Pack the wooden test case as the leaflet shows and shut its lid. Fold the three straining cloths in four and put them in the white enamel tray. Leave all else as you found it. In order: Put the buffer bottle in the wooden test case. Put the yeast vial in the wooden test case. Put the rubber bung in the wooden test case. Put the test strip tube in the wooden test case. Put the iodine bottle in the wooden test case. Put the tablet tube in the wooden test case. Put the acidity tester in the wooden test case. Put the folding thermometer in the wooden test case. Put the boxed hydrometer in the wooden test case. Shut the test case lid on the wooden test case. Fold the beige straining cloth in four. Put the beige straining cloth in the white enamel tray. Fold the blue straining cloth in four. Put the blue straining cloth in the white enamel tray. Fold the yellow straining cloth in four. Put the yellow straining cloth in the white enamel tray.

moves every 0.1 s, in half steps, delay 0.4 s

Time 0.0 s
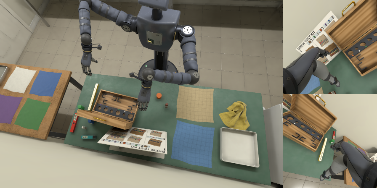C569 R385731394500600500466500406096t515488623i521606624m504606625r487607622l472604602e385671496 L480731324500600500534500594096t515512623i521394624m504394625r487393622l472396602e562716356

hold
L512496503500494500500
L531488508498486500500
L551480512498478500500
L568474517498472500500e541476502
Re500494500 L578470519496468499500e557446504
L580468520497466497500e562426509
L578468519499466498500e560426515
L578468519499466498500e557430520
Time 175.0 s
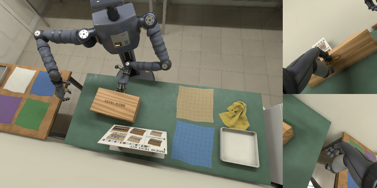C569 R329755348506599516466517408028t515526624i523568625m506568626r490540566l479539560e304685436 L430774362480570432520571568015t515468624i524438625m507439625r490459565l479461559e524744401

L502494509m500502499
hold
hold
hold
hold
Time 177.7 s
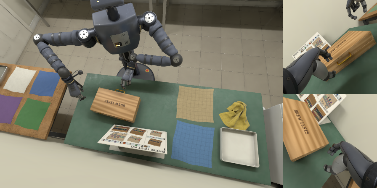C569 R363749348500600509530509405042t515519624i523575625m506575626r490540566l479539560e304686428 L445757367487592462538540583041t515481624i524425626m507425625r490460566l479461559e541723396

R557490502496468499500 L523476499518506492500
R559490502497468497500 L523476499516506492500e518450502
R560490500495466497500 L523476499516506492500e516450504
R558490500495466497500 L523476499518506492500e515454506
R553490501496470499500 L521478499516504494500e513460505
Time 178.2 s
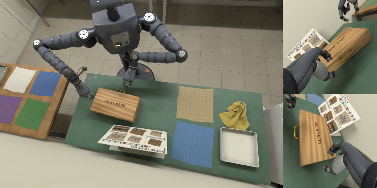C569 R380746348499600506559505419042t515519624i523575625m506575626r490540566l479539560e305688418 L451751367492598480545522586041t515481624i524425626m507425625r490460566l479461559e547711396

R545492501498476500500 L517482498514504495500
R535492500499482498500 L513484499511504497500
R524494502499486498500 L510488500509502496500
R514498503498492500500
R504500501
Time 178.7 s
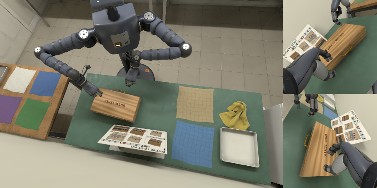C569 R395743348499600501581502441042t515519624i523575625m506575626r490540566l479539560e308691405 L457744368498600495551505586041t515481624i524425626m507425625r490460566l479461559e552698397

hold
hold
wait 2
B500500504
B500500512
B500500521
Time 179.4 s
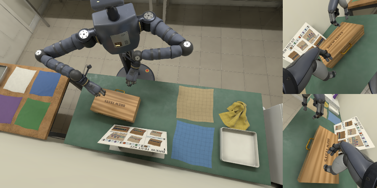C569 R400743348500600500585500448042t515519624i523575625m506575626r490540566l479539560e309693399 L459742368500600500552499585041t515481624i524425626m507425625r490460566l479461559e553694397

B500500529
B500500536
R502500500 L502498500 B500500543
R502500500 B500500550
L502500500 B500500556
R502498500 B500500562
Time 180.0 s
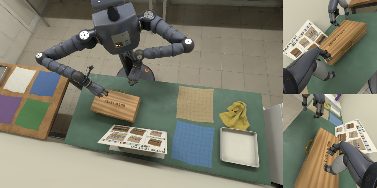C569 R406743346500600500588500453042t515519624i523575625m506575626r490540566l479539560e313693392 L464742369501600500547499588041t515481624i524425626m507425625r490460566l479461559e556694404

L501500502 B500500567
R502498500500498500500 B500500572
R502500500 B500500575
B500500577
B500500579
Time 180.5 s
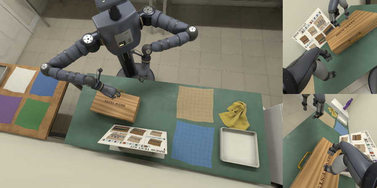C569 R430743343500600500596500471042t515519624i523575625m506575626r490540566l479539560e329693369 L482742377500600501528499596041t515481624i524425626m507425625r490460566l479461559e565694429

B500500581
B500500582
B500500581
B500500579
B500500577
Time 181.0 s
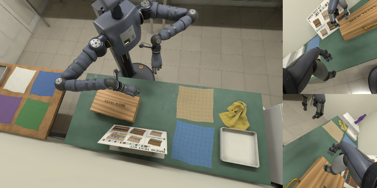C569 R464743346500600500600500501042t515519624i523575625m506575626r490540566l479539560e361693342 L504742393500600501500499600041t515481624i524425626m507425625r490460566l479461559e569694468

B500500574
B500500570
B500500565
B500500560
B500500554
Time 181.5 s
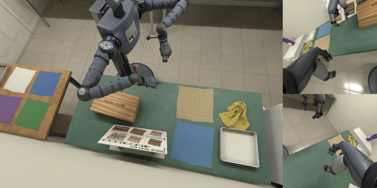C569 R498743360500600500595500532042t515519624i523575625m506575626r490540566l479539560e400693324 L521742417500600501469499595041t515481624i524425626m507425625r490460566l479461559e560694508

B500500547
B500500540
R499500498 B501500533
L500500498 B501500525
L500500498 B500500517
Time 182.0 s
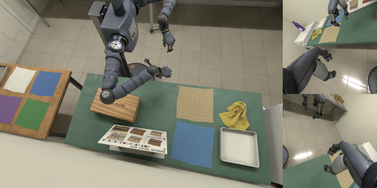C569 R521742378500600500584500554042t515519624i523575625m506575626r490540566l479539560e435693319 L529742439500600500447499585041t515481624i524425626m507425625r490460566l479461559e545694536

R499500498500502500500 L499500498 B499500509
B501500503
B505500499
B511500499
B517500499
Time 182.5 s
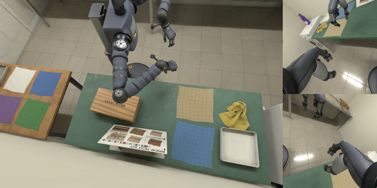C569 R530743388500600500577500563042t515519624i523575625m506575626r490540566l479539560e451693320 L532742450500600500437499578041t515481624i524425626m507425625r490460566l479461559e536694548

R504502501 B523500500
B528500500
B533500500
B538500500
B542500500
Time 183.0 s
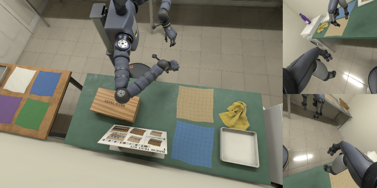C569 R534742387500600500578500563042t515519624i523575625m506575626r490540566l479539560e456693320 L535742450500600501437500578041t515481624i524425626m507425625r490460566l479461559e540694548

B547500500
B551500500
B555500499
B559500499
B562500499
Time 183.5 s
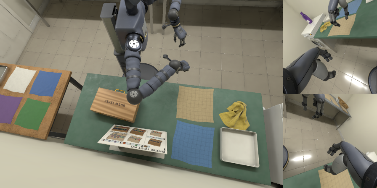C569 R553742385500600500578500563042t515519624i523575625m506575626r490540566l479539560e475693318 L554742448500600501437500578041t515481624i524425626m507425625r490460566l479461559e559694546

B565500500
B567500500
B569500499
B571500499
B572500499
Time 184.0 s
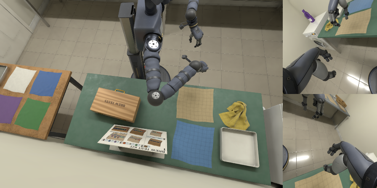C569 R584742382500600500578500563042t515519624i523575625m506575626r490540566l479539560e505693314 L586742444500600501437500578041t515481624i524425626m507425625r490460566l479461559e590694542

B572500499
B572500499
B572500500
B572500500
B570500499
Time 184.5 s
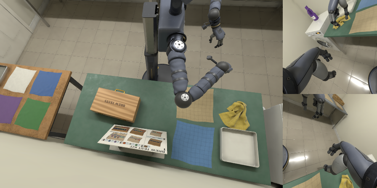C569 R623742378500600500578500562042t515519624i523575625m506575626r490540566l479539560e544693310 L624742440500600501437499578041t515481624i524425626m507425625r490460566l479461559e629694538

B568500499
B567500499
B564500499
B561500499
B558500500
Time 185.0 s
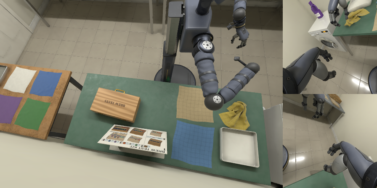C569 R662743373500600500578500562042t515519624i523575625m506575626r490540566l479539560e583693306 L664742435500600501438499578041t515481624i524425626m507425625r490460566l479461559e669694534

B554500500
B550500500
B546500500
B542500499
B537500499
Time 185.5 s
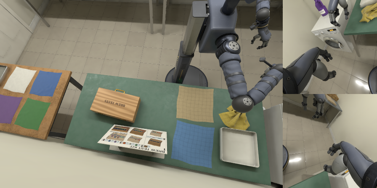C569 R697743369500600500578500562042t515519624i523575625m506575626r490540566l479539560e618693302 L699742431500600501438499578041t515481624i524425626m507425625r490460566l479461559e704694529

B531500500
B526500500
B521500500
B515500500
B509500500
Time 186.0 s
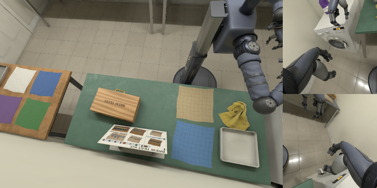C569 R722743366499600500578500562042t515519624i523575625m506575626r490540566l479539560e642693299 L724742428500600501438499578041t515481624i524425626m507425625r490460566l479461559e729694526

hold
B501500497
B500500491
B500500484
B500500478
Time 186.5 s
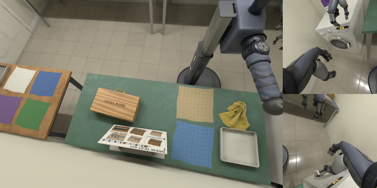C569 R732743365499600500578501562042t515519624i523575625m506575626r490540566l479539560e652693298 L734743427500600501438499578041t515481624i524425626m507425625r490460566l479461559e739694525

L500500498500502500500 B500500472
B500500465
R498498500 B500500459
B500500454
R499500498 B500500449
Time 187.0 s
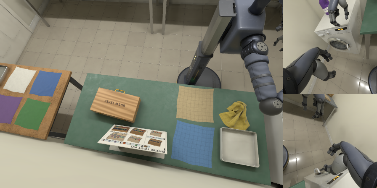C569 R729743361500600500581500559042t515519624i523575625m506575626r490540566l479539560e647693297 L734742423500600500441499581041t515481624i524425626m507425625r490460566l479461559e743694521

B500500444
B500500439
L498500500 B500500435
B500500431
B500500428
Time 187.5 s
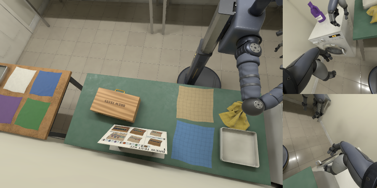C569 R715742347500600500590500545042t515519624i523575625m506575626r490540566l479539560e623693298 L730742408500600500456499590041t515481624i524425626m507425625r490460566l479461559e755694503

B500500425
B500500422
L498498500 B500500420
B500500418
L500500500 B500500417
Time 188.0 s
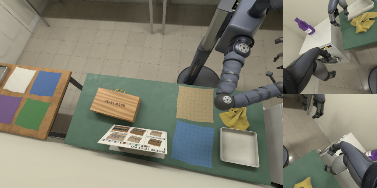C569 R689742331500600500598500520042t515519624i523575625m506575626r490540566l479539560e588693307 L719742386500600501480499598041t515481624i524425626m507425625r490460566l479461559e768694471

B500500417
B500500417
B500500418
B500500419
B500500420
